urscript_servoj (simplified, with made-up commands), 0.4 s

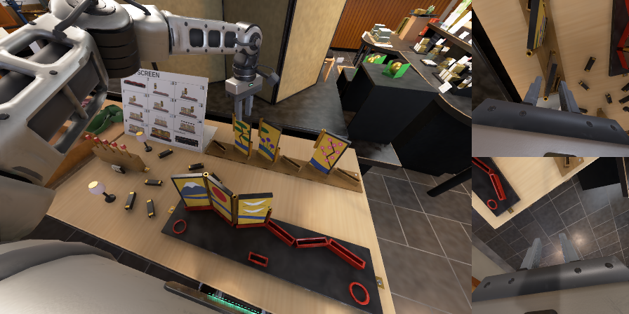R joints 135 78 -126 100 -80 96 -50, 389 -431 262, 0 0 -100, 94 -35 0, 36. L joints 104 16 -114 58 -68 81 -83, 571 125 206, -1 0 -100, -86 50 0, 34. Torso joints 395. Base. Head 16 48. Camera 116 22 506, 64 18 -74, 28 -96 0
right: servoj([2.3600, 1.3626, -2.2043, 1.7507, -1.3991, 1.6841, -0.8671])
right: rq_move(171)
left: servoj([1.8172, 0.2762, -1.9817, 1.0113, -1.1784, 1.4193, -1.4436])
left: rq_move(175)
set_torso([0.395])
set_base([0.000, 0.000, 0.0000])
set_head([0.2787, 0.8369])

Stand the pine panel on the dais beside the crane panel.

left: servoj([1.7710, 0.2777, -1.9930, 1.0156, -1.2022, 1.3722, -1.4390])
set_base([0.000, 0.000, -0.0003])
